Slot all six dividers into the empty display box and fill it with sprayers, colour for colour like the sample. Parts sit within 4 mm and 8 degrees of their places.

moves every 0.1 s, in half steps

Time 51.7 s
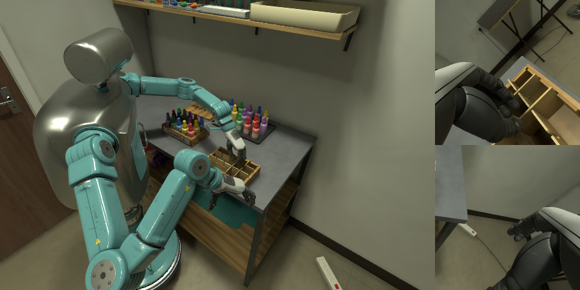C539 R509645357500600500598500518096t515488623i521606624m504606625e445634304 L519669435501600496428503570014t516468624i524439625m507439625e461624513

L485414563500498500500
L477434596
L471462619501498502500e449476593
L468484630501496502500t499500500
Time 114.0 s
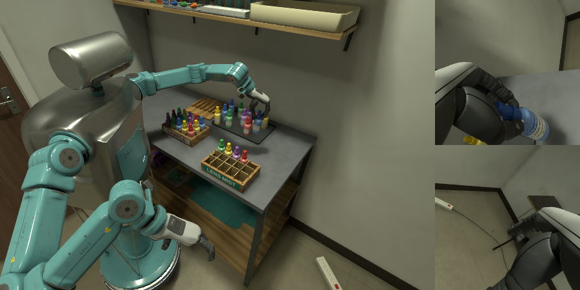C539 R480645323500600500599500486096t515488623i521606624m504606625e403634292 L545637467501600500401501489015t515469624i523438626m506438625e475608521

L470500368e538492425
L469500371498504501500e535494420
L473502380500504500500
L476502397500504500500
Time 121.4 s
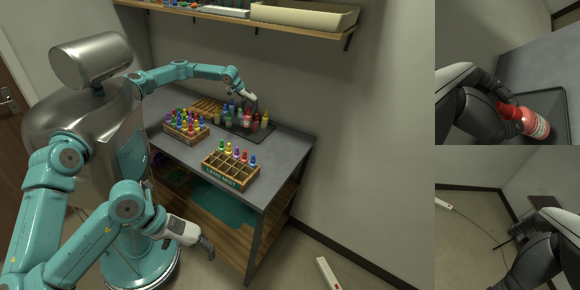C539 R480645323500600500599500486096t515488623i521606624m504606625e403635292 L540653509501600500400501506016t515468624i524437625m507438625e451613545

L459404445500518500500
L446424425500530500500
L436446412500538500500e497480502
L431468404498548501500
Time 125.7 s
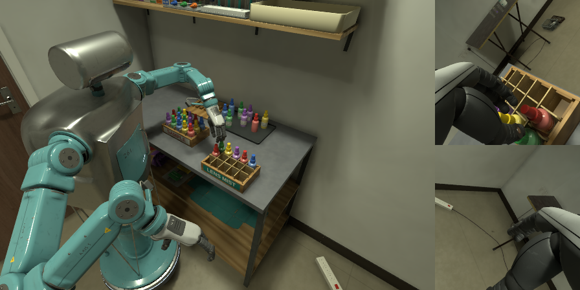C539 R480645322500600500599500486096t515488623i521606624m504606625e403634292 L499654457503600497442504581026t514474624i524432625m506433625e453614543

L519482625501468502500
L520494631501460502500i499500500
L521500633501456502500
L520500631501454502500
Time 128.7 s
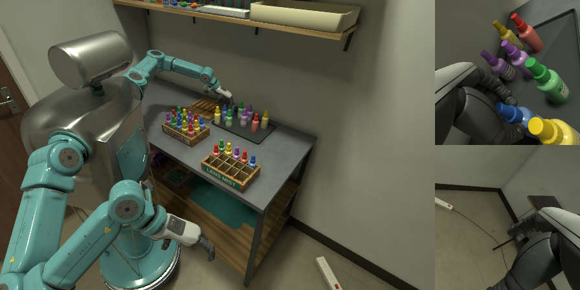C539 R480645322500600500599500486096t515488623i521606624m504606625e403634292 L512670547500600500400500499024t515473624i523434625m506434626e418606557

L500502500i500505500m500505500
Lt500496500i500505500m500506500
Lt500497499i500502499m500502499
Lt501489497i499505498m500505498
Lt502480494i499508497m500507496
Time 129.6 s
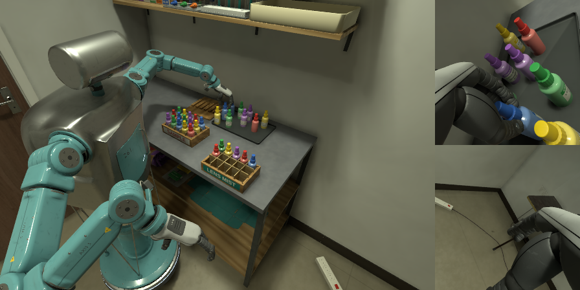C539 R480645323500600500599500486096t515488623i521606624m504606625e403634292 L512666547500600500400500499015t515468624i524437625m506438625e417605557

L501392490500502500500
L499386468500508500500
L496394441500516500500
L495422412500528500500t502481494m500509496
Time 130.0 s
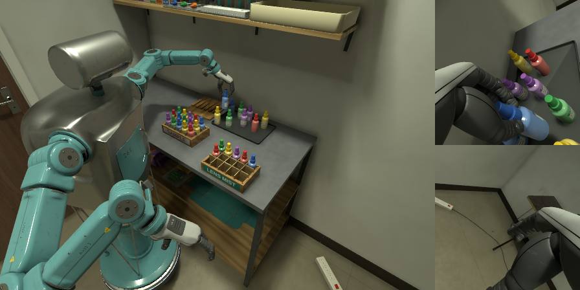C539 R480645323500600500599500486096t515488623i521606624m504606625e403634292 L512643540500600500400500505015t515468624i523438625m506439625e417604557

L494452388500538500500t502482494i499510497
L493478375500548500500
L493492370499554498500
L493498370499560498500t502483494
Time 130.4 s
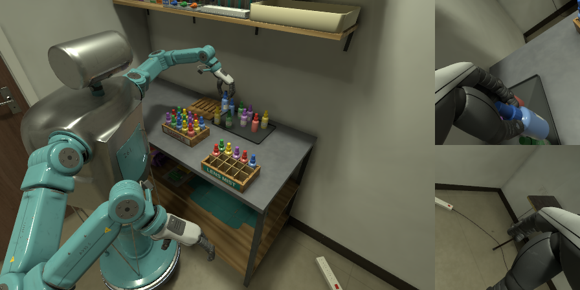C539 R480645322500600500599500486096t515488623i521606624m504606625e403634292 L510637515501600500407501537015t515469624i524438625m506439625e425605555

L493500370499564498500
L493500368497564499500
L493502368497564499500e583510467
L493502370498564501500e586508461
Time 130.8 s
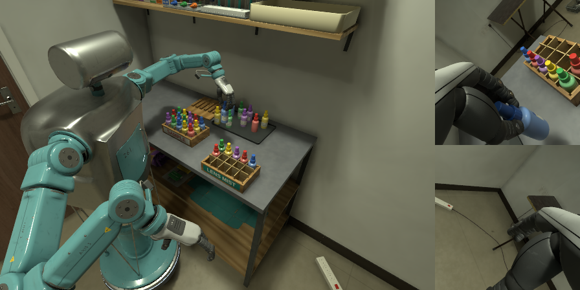C539 R480645323500600500599500486096t515488623i521606624m504606625e403634292 L509637487502600499433502575015t515468624i524438625m506439625e440608551

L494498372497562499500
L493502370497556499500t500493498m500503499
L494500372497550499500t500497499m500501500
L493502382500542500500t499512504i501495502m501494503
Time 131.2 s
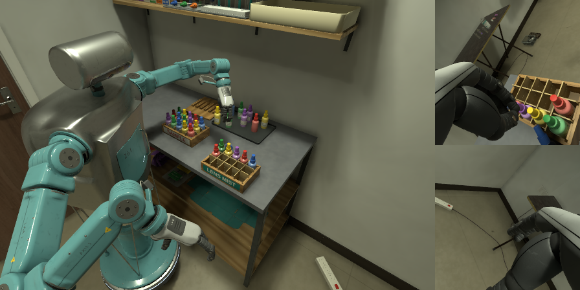C539 R480645323500600500599500486096t515488623i521606624m504606625e403634292 L508637460501600497470503595000t516455620i523445623m506447622e460611538

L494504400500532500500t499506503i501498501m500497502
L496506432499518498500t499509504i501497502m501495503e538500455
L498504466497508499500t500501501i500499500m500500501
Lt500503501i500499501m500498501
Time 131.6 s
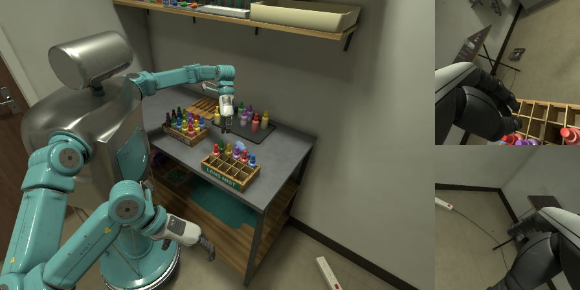C539 R480645322500600500599500486096t515488623i521606624m504606625e403634292 L507638445501600497485503599007t515464624i524442625m506442625e469611528

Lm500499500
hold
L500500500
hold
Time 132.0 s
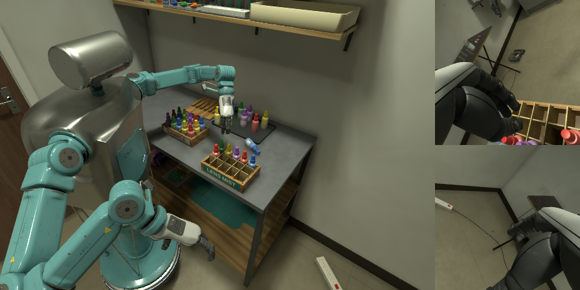C539 R480645322500600500599500486096t515488623i521606624m504606625e403634292 L507638445501600497485504599009t515465624i524441626m506441625e469612528

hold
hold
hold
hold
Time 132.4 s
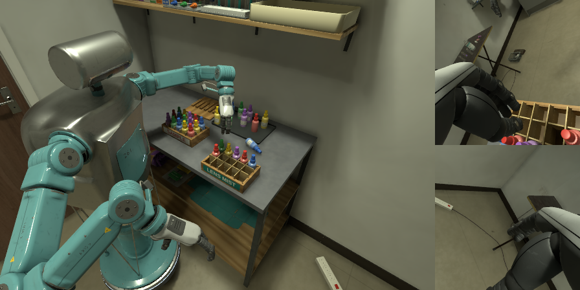C539 R480645322500600500599500486096t515488623i521606624m504606625e403634292 L507638445501600497485504599009t515465624i524441626m506441625e469612528

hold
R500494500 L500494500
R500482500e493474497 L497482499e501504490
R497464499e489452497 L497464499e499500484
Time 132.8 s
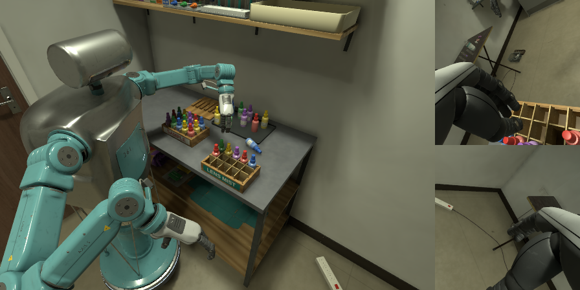C539 R480643322500600500599500486096t515488623i521606624m504606625e403632292 L507635445501600497485503599009t515465624i524441626m506441625e470612527

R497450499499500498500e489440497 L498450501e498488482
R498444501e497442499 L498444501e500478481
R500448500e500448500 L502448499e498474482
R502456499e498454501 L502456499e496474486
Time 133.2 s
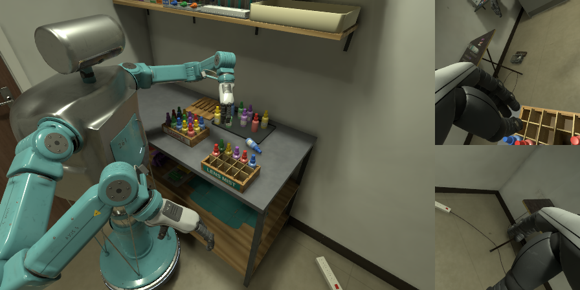C539 R479631322500600500599500486096t515488623i521606624m504606625e402620291 L507624445501600496485504599009t515465624i524441626m506441625e469608524

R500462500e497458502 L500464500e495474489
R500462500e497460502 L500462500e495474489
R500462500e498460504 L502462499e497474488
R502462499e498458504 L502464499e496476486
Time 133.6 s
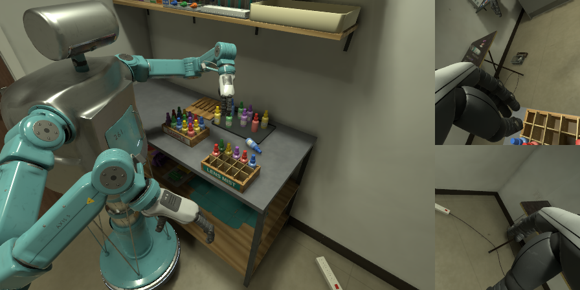C539 R479623322501600500599499486096t515488623i521606624m504606625e401612292 L507616445501600496485504599009t515465624i524441626m506441625e468602521

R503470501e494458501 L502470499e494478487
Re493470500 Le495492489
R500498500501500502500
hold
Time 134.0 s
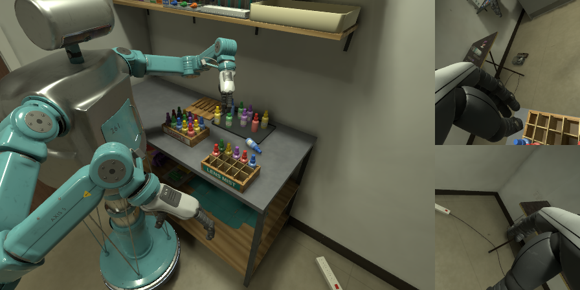C539 R480621323500600500599500486096t515488623i521606624m504606625e400606292 L507613445501600497485504599009t515465624i524441626m506441625e467600519

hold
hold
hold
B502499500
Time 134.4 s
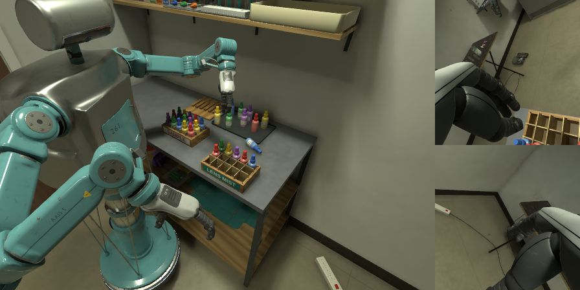C539 R480620323500600500599500486096t515488623i521606624m504606625e400606292 L507613445501600497485504599009t515465624i524441626m506441625e468600519

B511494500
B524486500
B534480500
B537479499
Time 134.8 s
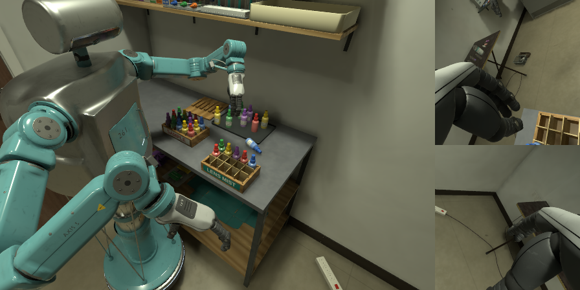C539 R490621314500600500599500486096t515488623i521606624m504606625e408606286 L517613436501600497485503599009t515465624i524441626m506441625e476600513

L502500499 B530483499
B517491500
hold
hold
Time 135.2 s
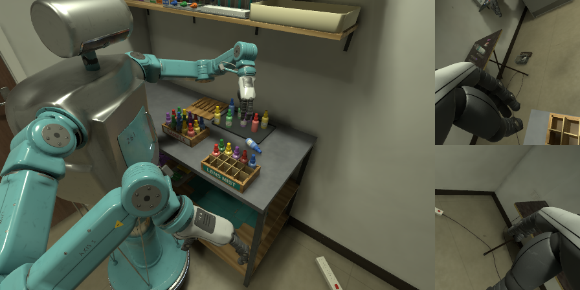C539 R496620310500600500599500486096t515488623i521606624m504606625e416606280 L523613432501600497486503599009t515465624i524441626m506441625e484600506

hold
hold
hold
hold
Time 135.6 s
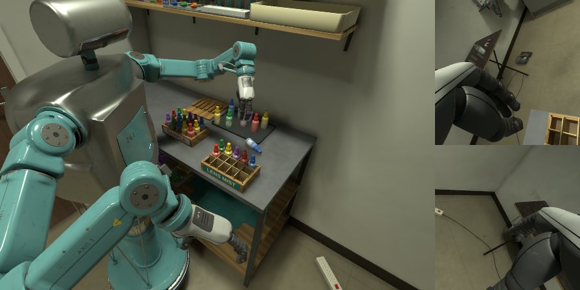C539 R495620310500600500599500486096t515488623i521606624m504606625e416606280 L523613432501600497486503599009t515465624i524441626m506441625e483600507

L500500504500498500500
L510500520502484496500t500506500i500494499m500494500
L521500541505468492500t500512500i500488499m500488500
L526500557505450490500t500516500i500486500m500484500
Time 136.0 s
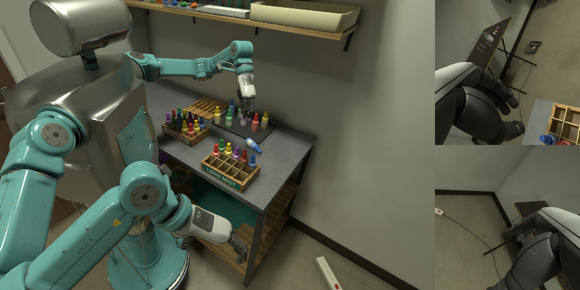C539 R495620310500600500599500486096t515488623i521606624m504606625e416606280 L526613438505600499470502595025t515473624i524433625m506433625e482600510

L527500563509438488500t500518500i500482500m500483500
L528498560511432488500t500513500m500487500
L527498554514430489500m500493500
L526500550515430491500i500497500
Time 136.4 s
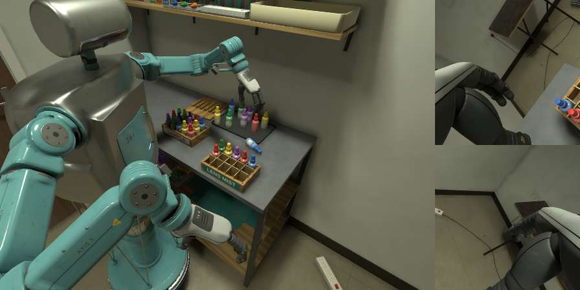C539 R495620310500600500599500486096t515488623i521606624m504606625e416606280 L532613451510599512428499570055t515488624i524419625m506418625e477597517

L525500548515430493500
L527500547517430497500
L527502547518430498500
L528504549519430500500
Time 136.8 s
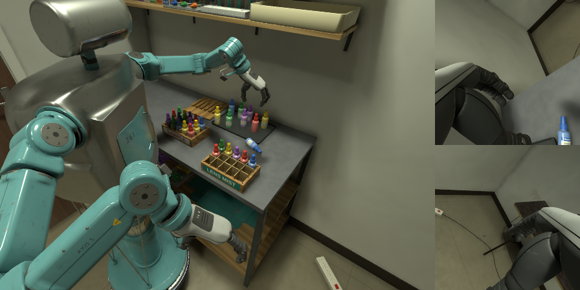C539 R495620310500600500599500486096t515488623i521606624m504606625e416606280 L537613462502596527403495525056t515489624i524418625m506418625e480595514

L529512550517430501500e525480468
L531532554517430504500e520470476
L532552555516432507500e519468477
L531582554513442506500e513492480
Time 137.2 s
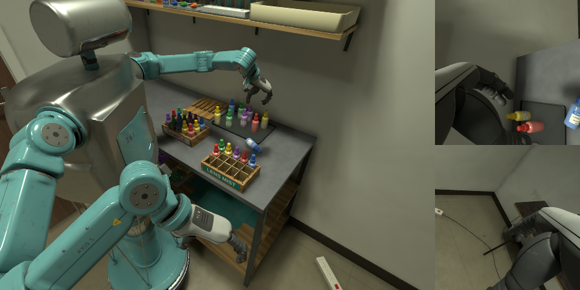C539 R495620310500600500599500486096t515488623i521606624m504606625e416606280 L543621474483592535404491475056t515489624i524418625m506418625e484590509

L528608549510454505500e507522481
L521626538508468505500e503546482
L514632527504480502500e498554485
L508634516503490501500e494556487
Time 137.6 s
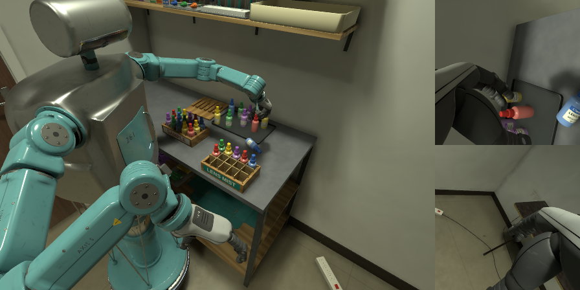C539 R495620310500600500599500486096t515488623i521606624m504606625e416606280 L546647481472590534412490454056t515489624i524418625m506418625e485597505

L505632511500494500500e493554485
L503622505500496500500
L501604502
L500574500
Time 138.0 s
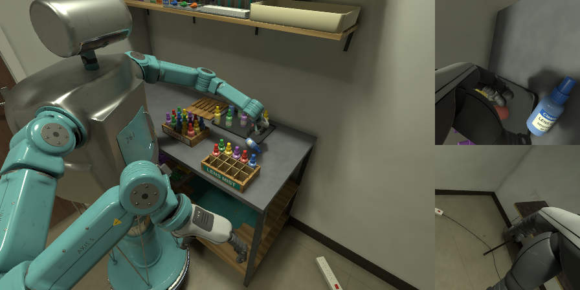C539 R495620310500600500599500486096t515488623i521606624m504606625e416606280 L547671482471589534413490452056t515489624i524418625m506418625e484608501

L500544500
L500518500
hold
hold
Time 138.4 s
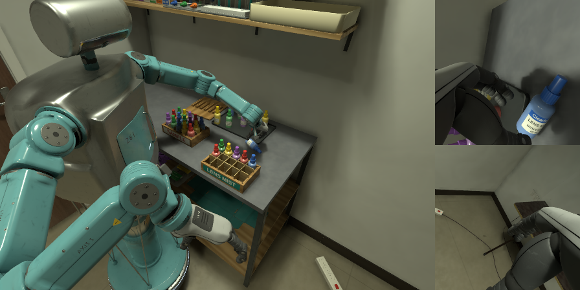C539 R495620310500600500599500486096t515488623i521606624m504606625e416606280 L547675482471590534413490452056t515489624i524418625m506418625e484611499

L500516500
L500532500
L500542500
L500542500
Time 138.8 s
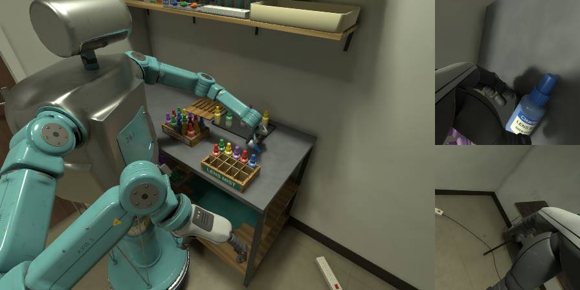C539 R495620310500600500599500486096t515488623i521606624m504606625e416606280 L547682483471590534413490452056t515489624i524418625m506418625e483613498

L500536500
L498526501
L499514503
hold
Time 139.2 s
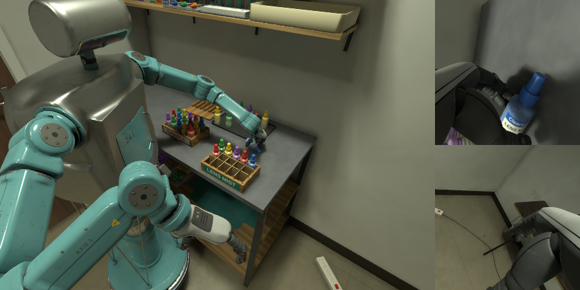C539 R495620310500600500599500486096t515488623i521606624m504606625e416606280 L547685482472590534413491452054t515489624i523420625m506420624e483615496

Li501496500m500498501
hold
L499506503i501495500m501496501
Lt500493500i500506500m501504501
Lt500488500i499512500m501510501
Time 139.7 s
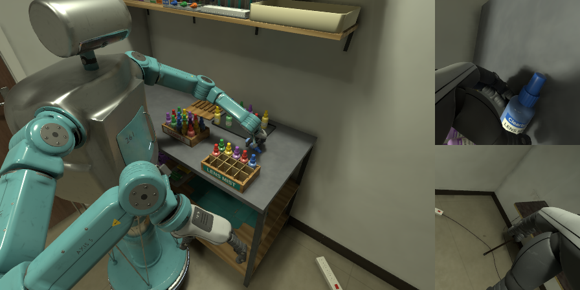C539 R495620310500600500599500486096t515488623i521606624m504606625e416606280 L547685482472590534413491452052t515487624i525419625m506421624e483615496

L499504503t500488500i499512500m500511501
Lt500499500i499500500m500499500
Lt501494499i500501500m500502499
Lt501489498i500504499m500504498
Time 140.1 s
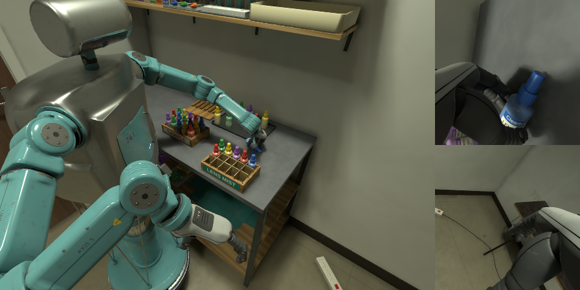C539 R495620310500600500599500486096t515488623i521606624m504606625e416606280 L547686482471590534413490452037t515479624i523427625m506427625e483616496

L500498500t501484497i499509499m500509498
hold
Lt501486496i499508498m500508498
hold
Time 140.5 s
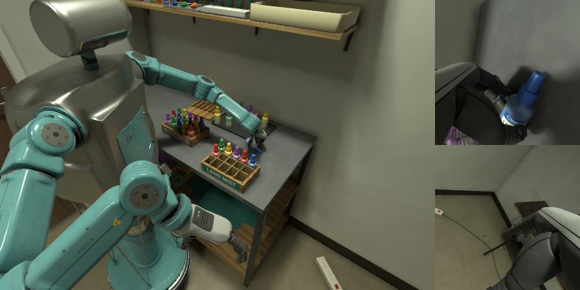C539 R495620310500600500599500486096t515488623i521606624m504606625e416606280 L547686482471590534413490452031t516476624i523429625m507430625e483616496

L500486500
L500464500
L503448498490500495500
L509442492473500486500
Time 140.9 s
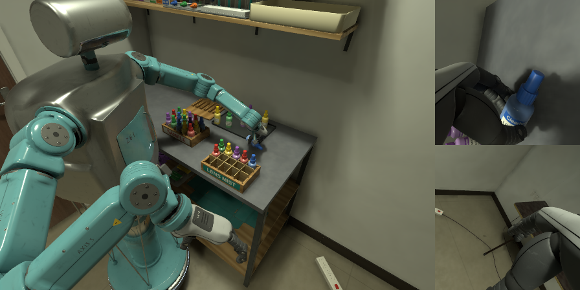C539 R495620310500600500599500486096t515488623i521606624m504606625e416606280 L547680482473591532413490452031t516476624i524430625m507430625e483613499

L513448487459500479500
L515464486454500475500
L517480485451500474500
L516488483451500474500
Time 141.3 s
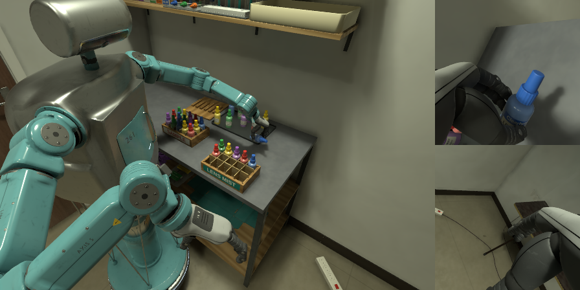C539 R495620310500600500599500486096t515488623i521606624m504606625e416606280 L551672478489599501411491456031t516476624i524430625m507430625e476611512

L516492483450498472500
L514498484448498473500
L515500486448500473500
L515502486450500472500e464510529
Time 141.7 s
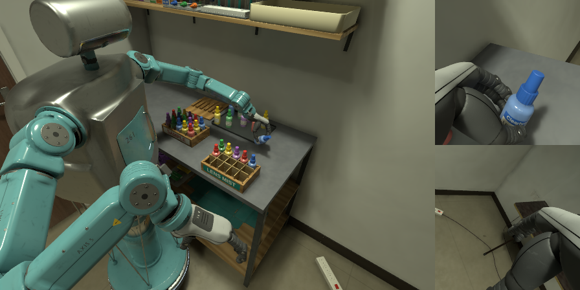C539 R495620310500600500599500486096t515488623i521606624m504606625e416606280 L555671473509593465410493458031t516476624i524430625m507430625e467613520

L516504483450500472500
L517506482450500472500
L519506481450500472500
L521508477450500472500
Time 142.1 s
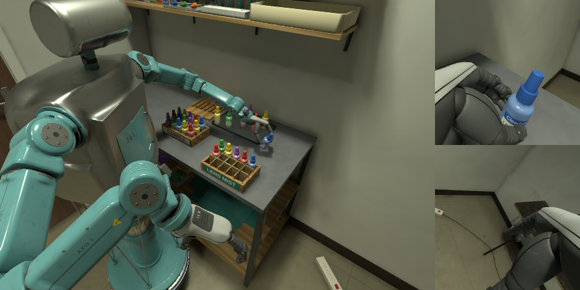C539 R495620310500600500599500486096t515488623i521606624m504606625e416606280 L559671468526571435408496460031t516476624i524430625m507430625e462618522

L526512470454500475500
L534520460460500478500
L532524464471500483500
L520524476
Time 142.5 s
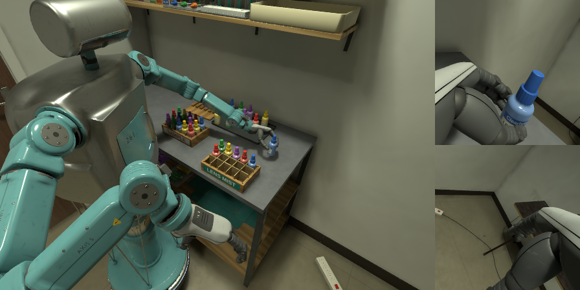C539 R495620310500600500599500486096t515488623i521606624m504606625e416606280 L566674461535545418408500461031t516476624i524430625m507430625e465625514

L510518489
hold
hold
hold
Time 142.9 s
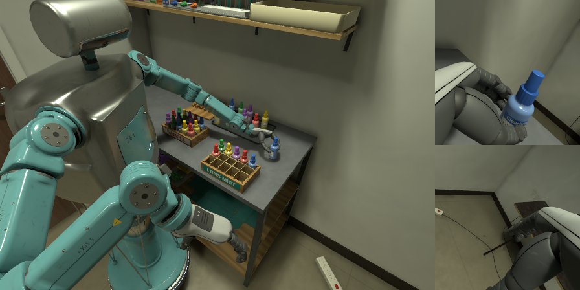C539 R495620310500600500599500486096t515488623i521606624m504606625e416606280 L567676459535544417408500461031t516476624i524430625m507430625e466626511

L499510498502500499500
L499520498504500500500
L499524498
L500520500
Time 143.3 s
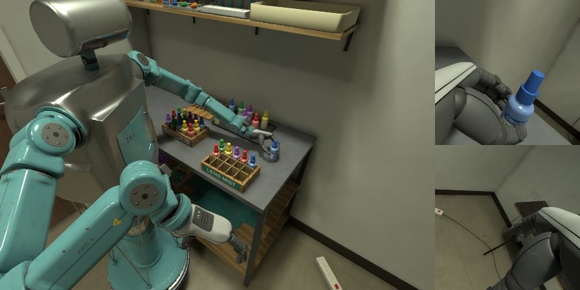C539 R495620310500600500599500486096t515488623i521606624m504606625e416606280 L567680459535545418408501461031t516476624i524430625m507430625e467627510

L501514502
L500508500
hold
L500502500
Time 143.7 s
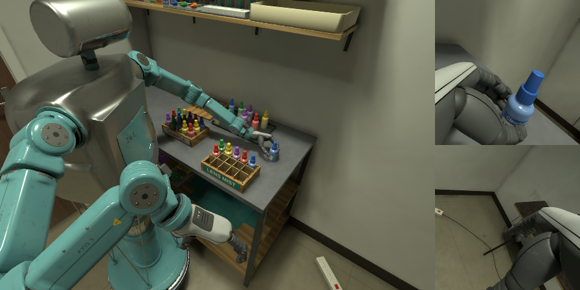C539 R495620310500600500599500486096t515488623i521606624m504606625e416606280 L567682459535545418408501461031t516476624i524430625m507430625e467628508

L500502500
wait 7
Lt500493499i500504500m500504499
Lt499500500i500501500m500501500
L500498500t500501500i500499500m500499500
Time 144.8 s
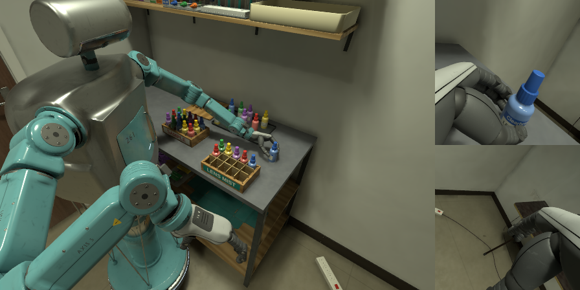C539 R495620310500600500599500486096t515488623i521606624m504606625e416606280 L567682459535545418408501461033t515477624i524429625m507430625e467628508

Lt500501500i500498500m500498500
Lt500501500i500497500m500497500
L499496498504500502500t500502500i500497500m500497500
L500480496520500509500t500509500i500492500m500491500
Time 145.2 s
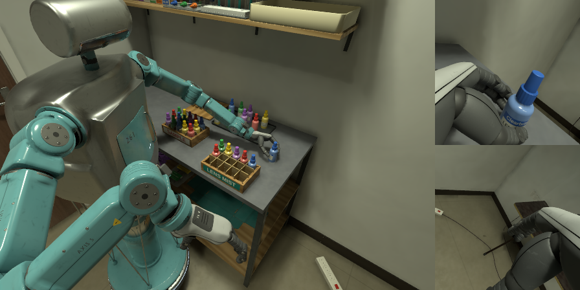C539 R495620310500600500599500486096t515488623i521606624m504606625e416606280 L567681459535546419408501461037t515479624i524426625m507427625e467627509

L503462493538500516500t500511500i500490500m500489500
L503448493553500521500t500510500
L503442493560500524500i500495500e529460505
L505442492561500526500
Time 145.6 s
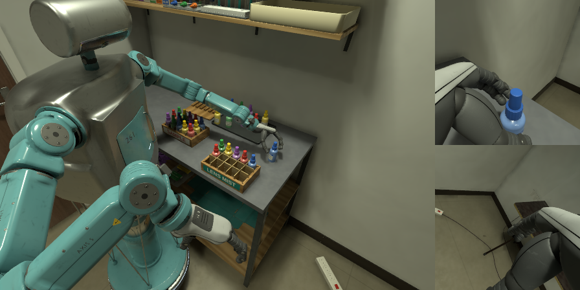C539 R495620310500600500599500486096t515488623i521606624m504606625e416606280 L567673458526575440408501461058t515490624i524417625m507416625e468624511

L506446494561500526500
L504448491559500527500
L504450491559498527500
L504454491555498525500
